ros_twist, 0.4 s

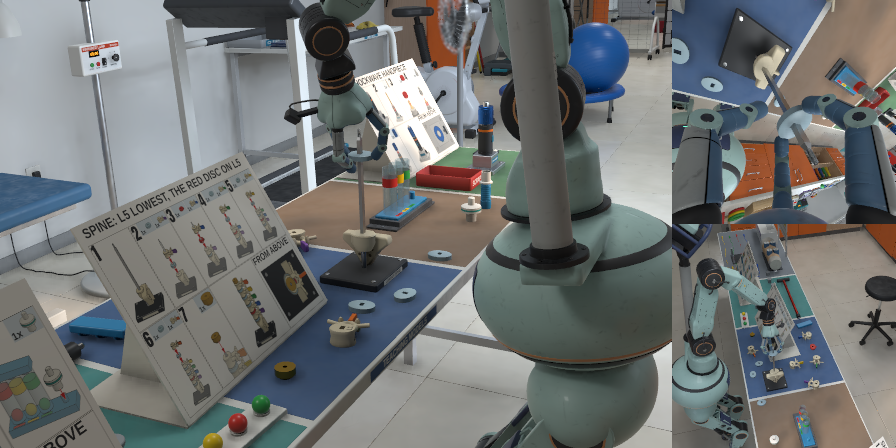R 315 -41 235, 0 -40 -92, 3 -92 40, 45, tips 0 -28 145, 29 13 146, -29 13 145. Base. Camera -329 1204 590, 46 -83 -32, -88 -47 -5

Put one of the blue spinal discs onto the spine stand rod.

twist: {linear: {x: -0.001, y: 0.000, z: -0.144}, angular: {x: -0.12, y: -0.01, z: 0.00}}
gripper: {position: 0.030}
thumb: {thumb_x: 0.000, thumb_y: 0.000, thumb_z: 0.000}
index: {index_x: 0.000, index_y: 0.000, index_z: 0.000}
middle: {middle_x: 0.000, middle_y: 0.000, middle_z: 0.000}
cmd_vel: {linear: {x: 0.000, y: 0.000}, angular: {z: 0.000}}
